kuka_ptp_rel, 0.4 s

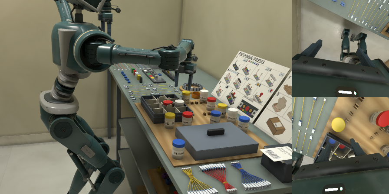R joints 90 41 -88 90 -90 92 13, 507 -205 118, -1 0 -100, 58 -81 -1, 61. L joints 13 128 26 131 -36 90 -134, 240 259 325, 0 0 -100, 0 -100 0, 110. Torso joints 342. Base. Camera -271 -1431 566, 40 85 -34, 91 -41 4

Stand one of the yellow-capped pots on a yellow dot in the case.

R: PTP_REL {A1 -0.68, A2 -7.60, A3 -0.24, A4 -11.01, A5 -0.81, A6 -0.77, A7 -3.44}
